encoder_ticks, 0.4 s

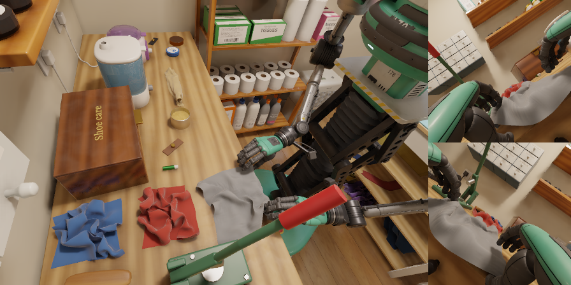R joints -9 12 -50 83 -101 -36 112, 367 33 3, 65 17 -74, 72 19 67, 57, tips 15 12 124, 21 83 125, 4 84 125, -12 84 122, -27 84 111. L joints -27 27 -19 88 26 36 -7, 358 199 12, 76 -20 -62, -59 17 -79, 56, tips 15 -12 124, 21 -83 125, 4 -84 125, -13 -81 122, -27 -83 109. Torso joints 441. Base. Camera 647 362 614, -24 -58 -78, -96 27 10
1947,2190,1476,2996,900,1633,3326,57,15,12,124,21,83,125,4,84,125,-12,84,122,-27,84,111,1744,2361,1826,3046,2339,2452,1966,56,15,-12,124,21,-83,125,4,-84,125,-13,-81,122,-27,-83,109,441,0,0,2048

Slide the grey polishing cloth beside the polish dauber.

1956,2185,1480,2989,906,1641,3324,59,15,10,124,21,84,125,4,83,125,-12,84,122,-28,86,110,1763,2355,1815,3016,2331,2488,1976,50,15,-13,124,21,-80,125,4,-80,125,-12,-80,122,-28,-82,109,441,0,0,2048
